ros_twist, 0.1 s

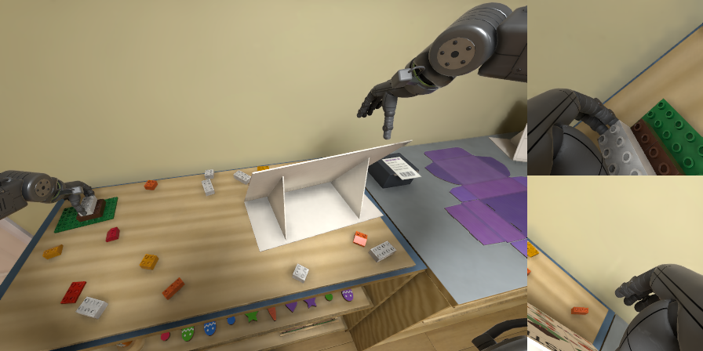R 501 -351 335, 1 0 -100, 100 0 1, 81, tips 13 -10 103, 18 89 104, 3 90 105, -11 90 102, -24 88 86. L 658 443 59, 0 2 -100, -99 -13 0, 57, tips 12 -5 105, 20 -75 105, 5 -75 105, -8 -36 47, -18 -35 42. Base. Head -12 43. Camera 131 -19 568, 72 -15 -68, -20 -98 0

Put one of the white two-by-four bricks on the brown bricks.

right_twist: {linear: {x: 0.000, y: 0.000, z: 0.000}, angular: {x: 0.00, y: 0.00, z: 0.00}}
right_gripper: {position: 0.081}
right_thumb: {thumb_x: 0.000, thumb_y: 0.000, thumb_z: 0.000}
right_index: {index_x: 0.000, index_y: 0.000, index_z: 0.000}
right_middle: {middle_x: 0.000, middle_y: 0.000, middle_z: 0.000}
right_ring: {ring_x: 0.000, ring_y: 0.000, ring_z: 0.000}
right_little: {little_x: 0.000, little_y: 0.000, little_z: 0.000}
left_twist: {linear: {x: 0.002, y: -0.004, z: -0.007}, angular: {x: 0.00, y: 0.00, z: 0.00}}
left_gripper: {position: 0.043}
left_thumb: {thumb_x: 0.000, thumb_y: 0.000, thumb_z: 0.000}
left_index: {index_x: 0.000, index_y: 0.000, index_z: 0.000}
left_middle: {middle_x: 0.000, middle_y: 0.000, middle_z: 0.000}
left_ring: {ring_x: 0.000, ring_y: 0.000, ring_z: 0.000}
left_little: {little_x: 0.000, little_y: 0.000, little_z: 0.000}
cmd_vel: {linear: {x: 0.000, y: 0.000}, angular: {z: 0.00}}
head: {pan: 0.00, tilt: 0.00}
